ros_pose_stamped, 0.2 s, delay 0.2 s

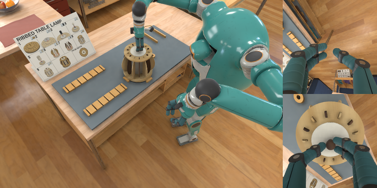R 448 -179 228, 1 2 -100, 2 100 2, 16, tips 0 -17 145, 12 15 146, -12 16 147. L 432 338 292, 25 -21 -95, 1 98 -21, 12, tips 0 15 145, 12 -14 146, -12 -14 147. Base. Camera 660 661 953, -16 -56 -81, -97 25 2
right_pose: {position: {x: 0.4477, y: -0.1795, z: 0.2281}, orientation: {x: 0.011, y: 1.000, z: 0.012, w: 0.007}}
right_gripper: {position: 0.0158}
right_thumb: {thumb_x: 0.0000, thumb_y: -0.0172, thumb_z: 0.1452}
right_index: {index_x: 0.0115, index_y: 0.0149, index_z: 0.1465}
right_middle: {middle_x: -0.0115, middle_y: 0.0165, middle_z: 0.1467}
left_pose: {position: {x: 0.4323, y: 0.3381, z: 0.2920}, orientation: {x: -0.007, y: 0.986, z: -0.107, w: 0.126}}
left_gripper: {position: 0.0123}
left_thumb: {thumb_x: 0.0000, thumb_y: 0.0154, thumb_z: 0.1452}
left_index: {index_x: 0.0115, index_y: -0.0142, index_z: 0.1464}
left_middle: {middle_x: -0.0115, middle_y: -0.0138, middle_z: 0.1467}
base: {forward: 0.0000, left: 0.0000, turn_left: 0.000}

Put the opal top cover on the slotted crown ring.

right_pose: {position: {x: 0.4315, y: -0.2132, z: 0.2688}, orientation: {x: 0.011, y: 1.000, z: 0.012, w: 0.008}}
right_gripper: {position: 0.0355}
right_thumb: {thumb_x: 0.0000, thumb_y: -0.0272, thumb_z: 0.1452}
right_index: {index_x: 0.0115, index_y: 0.0259, index_z: 0.1465}
right_middle: {middle_x: -0.0115, middle_y: 0.0265, middle_z: 0.1467}
left_pose: {position: {x: 0.4323, y: 0.3381, z: 0.2922}, orientation: {x: -0.007, y: 0.986, z: -0.107, w: 0.126}}
left_gripper: {position: 0.0124}
left_thumb: {thumb_x: 0.0000, thumb_y: 0.0159, thumb_z: 0.1452}
left_index: {index_x: 0.0115, index_y: -0.0148, index_z: 0.1465}
left_middle: {middle_x: -0.0115, middle_y: -0.0132, middle_z: 0.1468}
base: {forward: 0.0000, left: 0.0001, turn_left: 0.000}
